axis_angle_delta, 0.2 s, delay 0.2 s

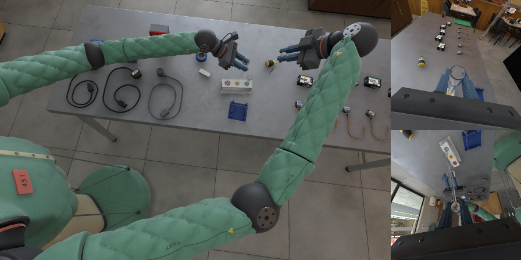R 996 -159 389, -24 62 -74, -83 -53 -18, 17. L 992 -43 200, 56 -67 -48, -77 -64 0, 28. Camera 474 -334 995, 20 23 -95, 79 -61 2

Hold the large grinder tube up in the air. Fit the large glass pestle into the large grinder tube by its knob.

right position: -0.3 7.1 0.8; rotation: -0.28 0.56 -0.78 12.0; gripper: 0.0
left position: 0.0 0.0 0.0; gripper: 2.4
